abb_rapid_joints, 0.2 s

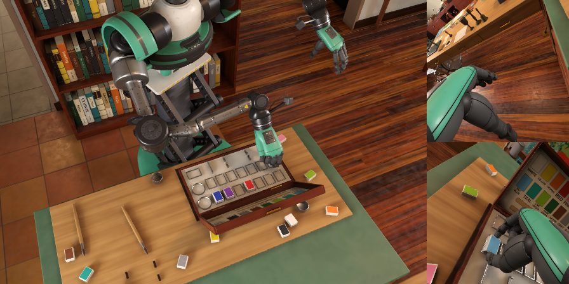R joints 72 29 -75 102 32 -95 90, 539 -63 38, 0 4 -100, 91 -41 -1, 18, tips 16 21 124, 16 64 125, 7 44 63, -10 43 56, -22 42 51. L joints 94 94 -82 128 70 -63 39, 448 342 149, 1 0 -100, -100 -1 -1, 96, tips 15 12 123, 21 -106 124, 4 -106 125, -13 -107 122, -28 -104 102. Torso joints 241. Base. Camera 903 -722 1075, -42 44 -79, 72 69 0
T_ROB_R: MoveAbsJ [71.6,28.8,-74.9,101.7,31.8,-95.0,89.7], vmax, fine, tool0;
T_ROB_R: g_MoveTo 18.1;
T_ROB_R: Set_thumb [15.5,21.3,124.4];
T_ROB_R: Set_index [16.2,64.3,125.2];
T_ROB_R: Set_middle [6.9,44.5,62.9];
T_ROB_R: Set_ring [-10.4,42.7,56.1];
T_ROB_R: Set_little [-21.9,41.7,51.2];
T_ROB_L: MoveAbsJ [93.7,94.3,-81.9,128.2,70.1,-63.0,39.2], vmax, fine, tool0;
T_ROB_L: g_MoveTo 96.0;
T_ROB_L: Set_thumb [15.1,12.0,123.1];
T_ROB_L: Set_index [21.1,-105.7,124.2];
T_ROB_L: Set_middle [4.0,-106.2,125.3];
T_ROB_L: Set_ring [-12.5,-106.9,121.6];
T_ROB_L: Set_little [-28.1,-104.4,102.2];
Set_torso [240.8];
Set_base [0.0,0.0,0.0];

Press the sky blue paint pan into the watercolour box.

T_ROB_R: MoveAbsJ [71.6,28.8,-74.9,101.8,31.9,-94.9,89.6], vmax, fine, tool0;
T_ROB_R: g_MoveTo 2.6;
T_ROB_R: Set_thumb [16.5,37.3,121.4];
T_ROB_R: Set_index [18.2,50.3,121.2];
T_ROB_R: Set_middle [6.9,44.5,62.8];
T_ROB_R: Set_ring [-10.6,43.0,56.0];
T_ROB_R: Set_little [-21.2,40.8,52.0];
T_ROB_L: MoveAbsJ [93.7,94.2,-81.9,128.1,70.1,-63.0,39.1], vmax, fine, tool0;
Set_base [-0.1,0.0,0.0];
